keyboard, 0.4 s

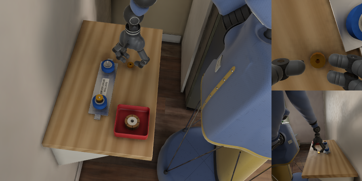R 33 937 831, 1 100 0, -86 1 51, 36, tips 0 -30 159, 15 28 160, -15 28 160. Base. Camera 968, 5 81 58, 100 -6 0

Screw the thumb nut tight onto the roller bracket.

> f23 x1
